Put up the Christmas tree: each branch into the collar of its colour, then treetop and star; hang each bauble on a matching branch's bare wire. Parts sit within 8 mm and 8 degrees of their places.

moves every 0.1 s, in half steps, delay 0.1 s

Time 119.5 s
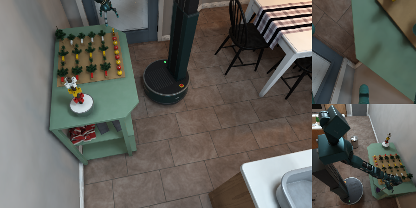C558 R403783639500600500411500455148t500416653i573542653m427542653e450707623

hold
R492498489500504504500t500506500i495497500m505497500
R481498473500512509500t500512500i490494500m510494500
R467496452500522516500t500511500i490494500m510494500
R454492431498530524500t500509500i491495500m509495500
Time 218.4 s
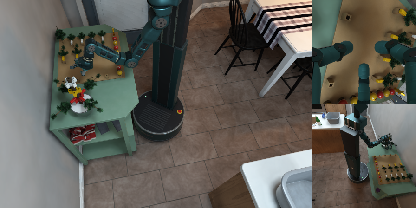C558 R381765484450578538497454589038t500472653i524514653m477513653e464748487

R472530578545450492500
R476530578541448488500
R478528578540448486500
R483526577536446483500
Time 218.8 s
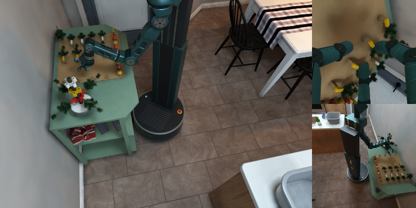C558 R375772502440568541463430562038t500472653i524514653m477513653e463748491

R487524575534446479500
R491522575530446477500
R497520576527444474500
R503518575523442472500
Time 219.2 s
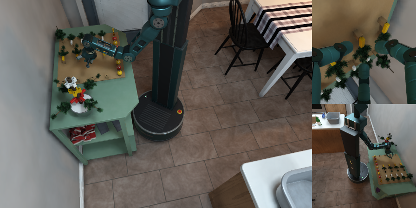C558 R373777519435569532434428523038t500472653i524514653m477513653e461746498

R509514573521444472500
R515512572517444470500
R519508568513442467500
R526504567511442467500
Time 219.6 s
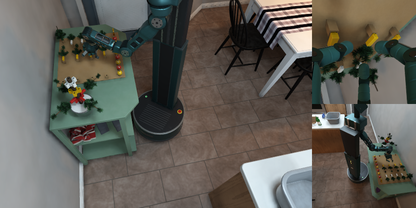C558 R375781534442580515419445481038t500472653i524514653m477513653e457743506

R532500565509444467500
R538496562505444464500
R542492560503442464500
R547490559501444464500
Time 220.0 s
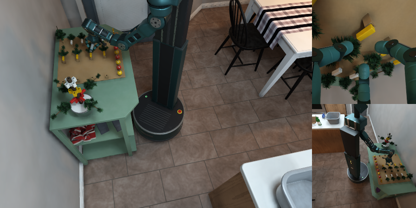C558 R383781548461592498424467444038t500472653i524514653m477513653e453737515

R551490557499446464500
R551488553497446466500
R548488547497450468500
R537490536499462474500
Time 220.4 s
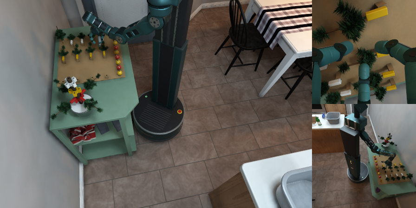C558 R395778560490599487447484417038t500472653i524514653m477513653e450731523

R524494522500476484500
R511498509499488492500
R504498502
hold
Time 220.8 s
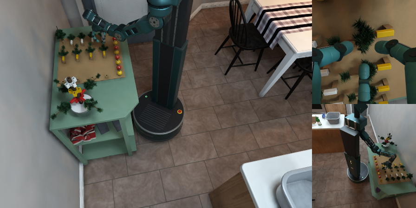C558 R400777565503599485459488409038t500472653i524514653m477513653e448728526

hold
R502520496
R503540492502500502500
R501544490
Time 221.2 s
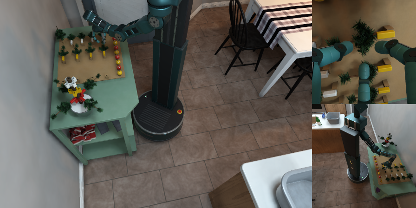C558 R400780564503599485459488409038t500472653i524514653m477513653e449728526

R501536492
R500528496
R500522498
hold
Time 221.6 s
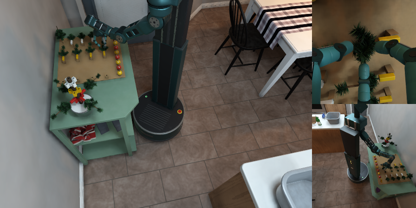C558 R400788563502599486459488409038t500472653i524514653m477513653e450731525

R500502498
Rt500504500i497498500m503498500
Rt500506500i495497500m505497500
Rt500506500m505497500
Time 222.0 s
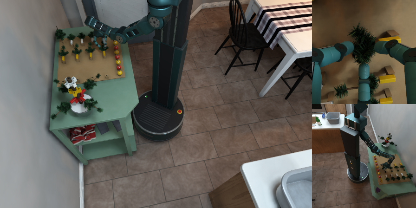C558 R400788563502599486459488409035t500474653i523513653m478513653e450731524

Rt500506500i495497500m505497500
Rt500506500i495497500m505497500
Rt500506499i495497499m505497499
Rt500501499i495497499m501499499
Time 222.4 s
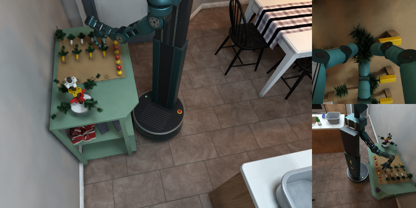C558 R400788563502599486459488409022t500481654i517510653m483510653e450731524

Rt500505498i495497498m506497497
Rt500510496i490494495m512493494
Rt500514494i486492492m517490491
Rt500511495i488493493m513492493
R502498498502502500500
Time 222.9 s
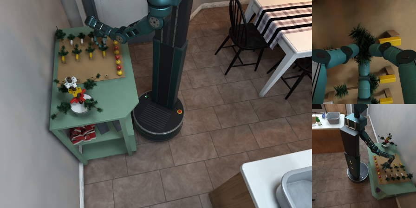C558 R400788563502599486459488409019t500482653i515509653m484509653e450731524

R502494496506502501500i489494494
R500492496506500501500
R500490496506500501500
R502486498506500501500
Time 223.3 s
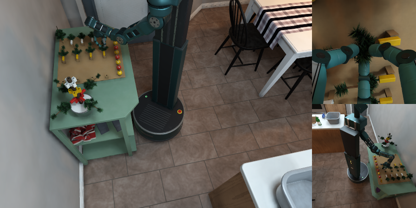C558 R400787562502599489459491409019t500482653i515509652m484509653e451732523

R500482498
R500476498
R500470500
R500466500
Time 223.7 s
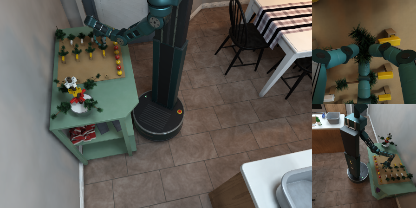C558 R401784562502600492459493409019t500482653i515509652m484509653e451733522

R500468500
R500480500
hold
hold
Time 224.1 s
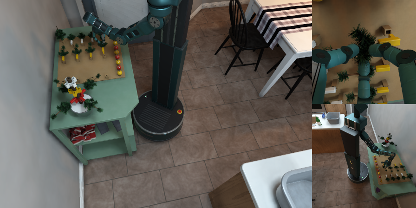C558 R401778562502600492459493409019t500482653i515509652m484509653e450732522

hold
R483498484501508508500
R465496468500518516500
R447494451502528522500
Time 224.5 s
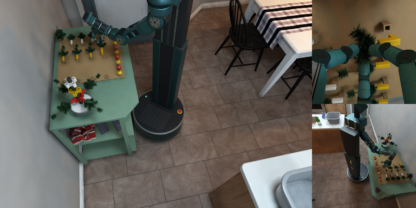C558 R398777560497600492455492411019t500482653i515509652m484509653e450732522

R432490439501532528500m513491493
R425488428499532532500m513491493
R427488427499532532500m513491493
R429486423497534530500t500511495m513491493
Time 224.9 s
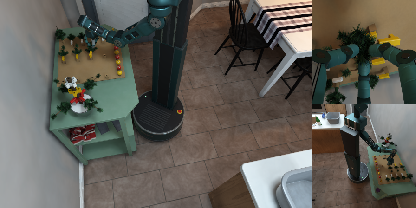C558 R382775546474597496439480423019t500482653i515509652m484509653e447732516

R431482421495534530500m513491493
R433478419493532529500m513490493
R438478416493532529500t500512495i488494494m514490492
R442476414491534527500m514490492
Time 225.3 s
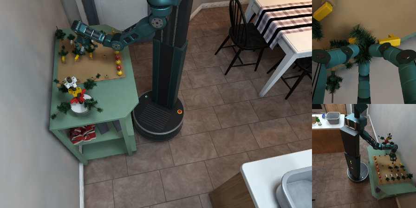C558 R367771529453588502428463441019t500482653i515509652m484509653e444731507

R446472412489536527500i488493494m514490492
R450468411487536529500t500512494i487493493m515490491
R455466409487536529500m515489491
R461462408483538529500m515489491
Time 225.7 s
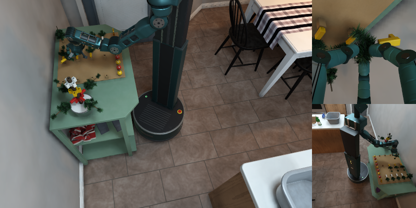C558 R355764509437577510425444465019t500483653i515509652m484509653e441729497

R467460406481540526500m515489491
R471458405477540526500t500513494m515489491
R477458403475540526500i487493493m515489491
R485456402472542523500i486493493m516489491
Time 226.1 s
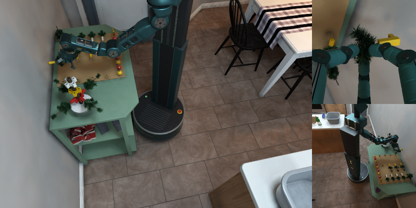C558 R347755489428566520432427497018t500483653i515509652m484509653e439726486

R493456403468542521500m516488491
R500456401464542517500t500514493i486492492m516488490
R504456402460542514500i485492492m517488490
R509458402457542510500m517488490
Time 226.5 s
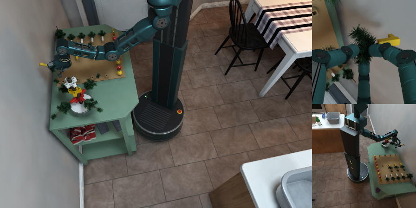C558 R346745467426561528449422535018t500483653i515508652m484509653e438721475

R515458403455542506500i485492492m517488490
R519456403454540502500i485492492m517488490
R523458404452538499500i485492492m517488490
R527460406450538493500i485492492m517488490
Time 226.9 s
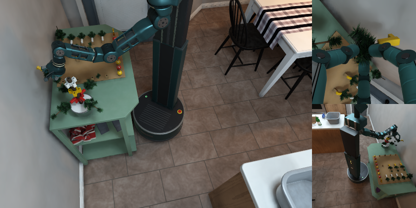C558 R349736445433569528468439573018t500483652i515508652m484509653e438715466

R533462407449536489500i485492492m517487490
R539464409449534483500i485492492m517487490
R547470412450534477500t499514493i485492492m517487490
R556480417453536471500t499514493i485492492m517487490
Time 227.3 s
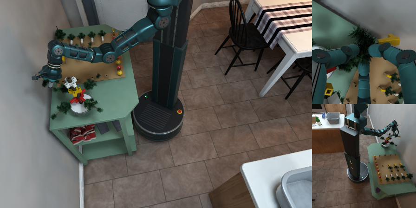C558 R358728424447583516487474596018t500483652i515508652m484509653e437709459

R564492422457536466500t499514493i485492492m517487490
R573506431464536460500t499514493i485492492m517487490
R580520443472538457500t499514493i485492492m517487490
R580526466490542461500t499514493i485492492m516487490
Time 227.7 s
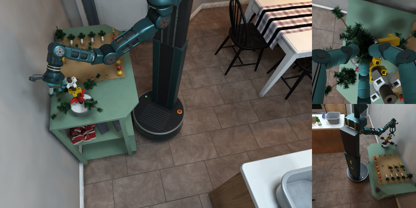C558 R373729407474597500513504599018t500483652i515508652m484509653e439706455

R574524485507544469500i485492492m516487490
R555514497514534479500i485492492m517487490
R534502503513524489500i485492492m517487490
R514496505509512495500i485492492m517487490
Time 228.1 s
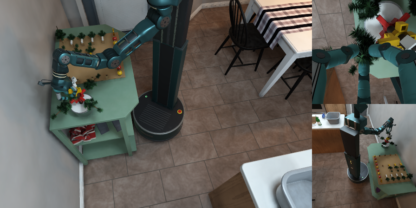C558 R387733405495600507540495592018t500483652i515508652m484509653e443709450

Ri485492492m517487490
Rt499514493i485492492m517487489
Rt499514493i485492492m517487489
R500502500t499514493i485492492m516487489
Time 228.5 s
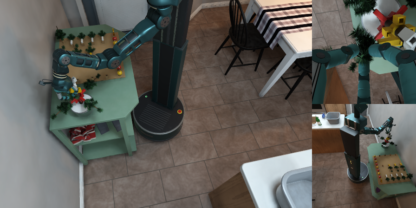C558 R389732405497599510543492590018t500483652i515508652m484509653e444708448

R502506500504500500500t499514493i485492492m516487490
R502510500506500501500t499514493i485492492m516487490
R500514500t499514493i485493492m516487490
R498516500t499514493i485493492m516487490
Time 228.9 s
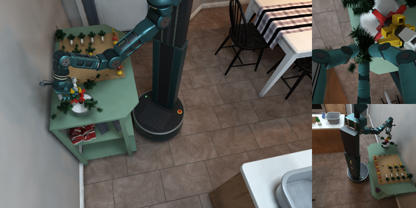C558 R389734405497599513543490590018t500483652i515508652m484509653e444708448

R500518500502500502500t499514493i485493492m516487490
R500520498t499514493i485493492m516487490
R500524498502500500500t499514493i485493492m516487489
R502522498504500500500t499514493i485493492m516487489
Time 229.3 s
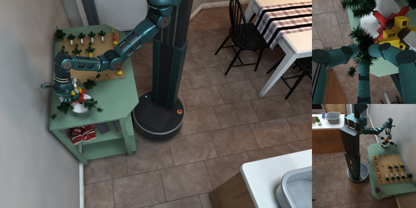C558 R388738405496599514543490590018t500483652i515508652m484509652e445710448

R502514498t499514494i485493493m516487490
Rt499514493i485493492m516487490
Rt499514493i485493492m516487490
Rt499514493i486493492m516487490
Rt499511495i489495495m512490493
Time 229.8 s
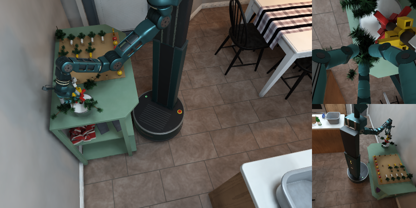C558 R389741405495599515543488590018t500483653i515508652m484509652e446711448

Rt500504499i496498499m504496498
Rt500499500i501500500m499500500
Rt500499500i501501500
Rt500498500i502501500m499501500
Ri502501500m498501500
Rt500496499i504502499m496502499
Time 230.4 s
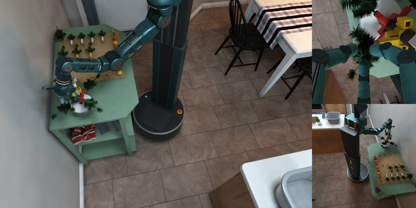C558 R389741405495599515543488590023t500480653i516509652m482510653e446711448

Rt500496499i503502500
Rt500497499m499501500
R500500500t500499500
R500498500
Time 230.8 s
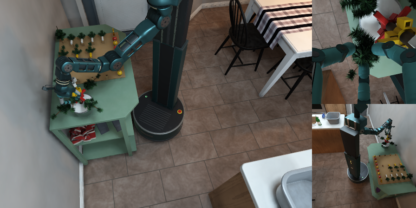C558 R389741405496599515543488590030t500476652i520511652m479512652e446711448

R500488498
R500478496
R502468496
R503462494
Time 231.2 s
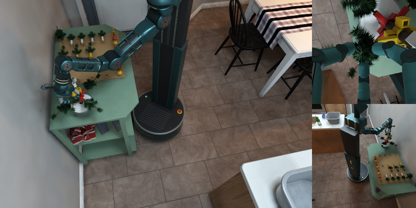C558 R389738404496599515543488590030t500476652i520511652m480512653e445710447

R501466494
R502476496
R502486498
hold
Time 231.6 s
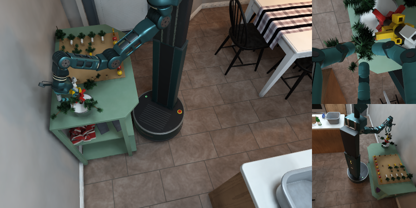C558 R389731403495599515543488590030t500476652i520511652m480512653e444705446

hold
hold
R481492510499494506500t500497500i504502500m497502500
R458482520501484514500
R437474532504476524500
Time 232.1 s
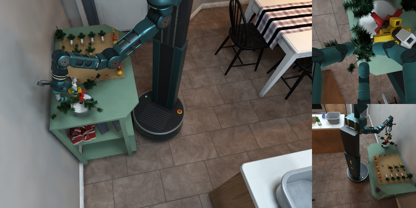C558 R386730405492599515540490591033t500474652i521512652m478512653e444705446

R422472543507468531500
R416474554513460535500
R420482563521454536500
R431496570529450531500
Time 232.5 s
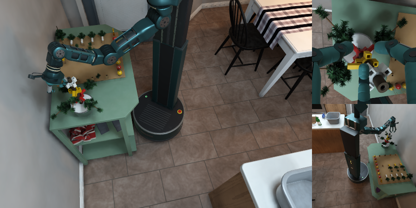C558 R369724415465592516517489598037t500473652i523513652m477513653e440704451

R442506577536448526500
R452516580538448522500
R460524579540448518500
R466530577541446514500
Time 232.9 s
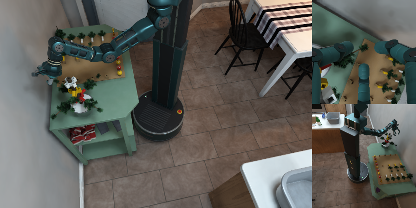C558 R356726432441578520484464592037t500473652i523514652m477513653e437708459

R471534576541446510500
R476536578541446508500
R480538578540444506500
R482538579538442506500
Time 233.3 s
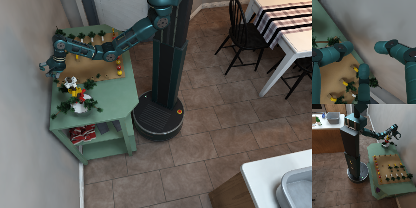C558 R349733449428567516455437563037t500473652i523514652m477513653e437715468

R484540581536440503500
R490540583534440503500
R493540588532440503500
R499540588532440503500
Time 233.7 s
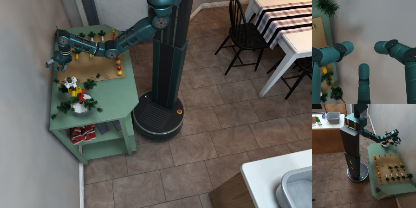C558 R346742467422563499438424519037t500473652i523514652m477513653e438722480

R505540589532440501500
R511540592530438501500
R515538592530438501500
R519538590532438503500
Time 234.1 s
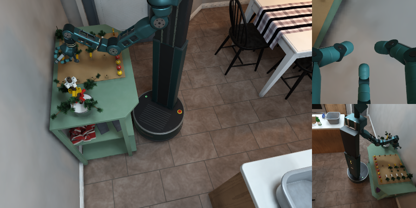C558 R348751486427565478441424473037t500473652i523514652m477513653e439727493

R523536591532438503500
R525534591532440503500
R528534589534440501500
R530534587536440501500
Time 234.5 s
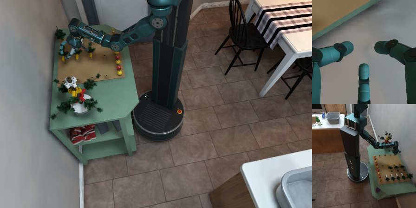C558 R353759506439570463465434433037t500473652i523514652m477513653e443730504

R532532587538442502500
R532530585538444500500
R534530584538442498500
R534530582539442496500
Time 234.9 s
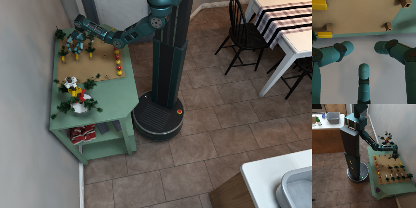C558 R361766525457581461500457410037t500473652i523514652m477513653e446731513

R536528580539444494500
R537526578541446494500
R535526576541446492500
R535524574539448490500
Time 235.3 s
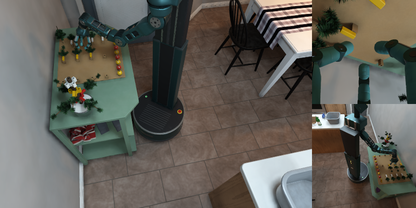C558 R369773544475593472538483409037t500473652i523514652m477513653e449732518

R532520567535452487500
R525516553527464489500
R517512534519476494500
R510506517510488497500
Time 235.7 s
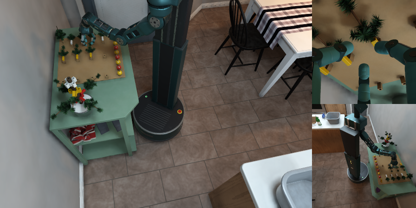C558 R375777557490599489564499423037t500473652i523514652m477513653e451733522

hold
hold
hold
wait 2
R498520496
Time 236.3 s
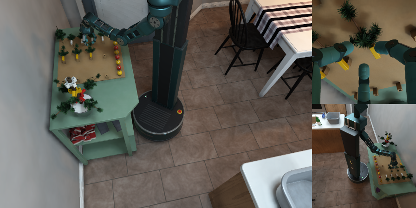C558 R376777559491599492567500426037t500473652i523514652m477513653e451733522

R497540492
R497544492
R496538496
R498530498
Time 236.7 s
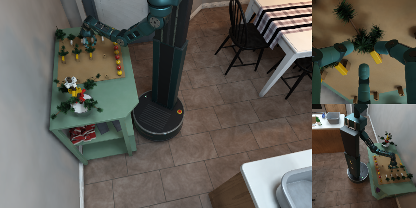C558 R375784557491599492567500426037t500473652i523514652m477513653e452734521

R500520498
R500510500
hold
hold
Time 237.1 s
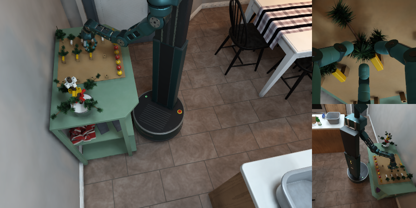C558 R375789557491599492567500426037t500473652i523513652m477513653e452735521

Rt500503500i498499500m503498500
Rt500505500i496498500m505497500
Rt500505500
Rt500505500i496498500m505497500
Rt500505500i496498500m505497500
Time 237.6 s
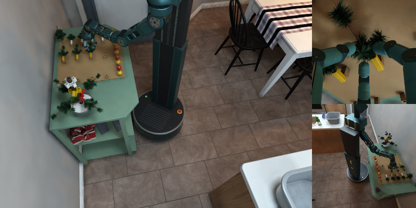C558 R375789557491599492567500426029t500477652i521512652m481511653e452734521

Rt500505500i496498500m505497500
Rt500499500i496498500m505497500
Rt500503499i497498499m504498498
Rt500508496i492495495m509495494
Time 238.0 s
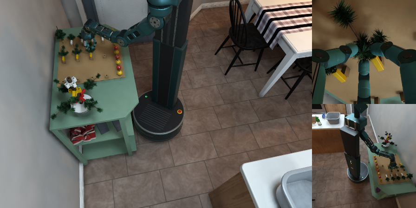C558 R375788557491599492567500426022t500480653i517510653m485509654e452734521

Rt500514494i486492492m515491491
Rt500514494i484491491m516491491
R500496498504502500500t500513494
R500492496506502501500
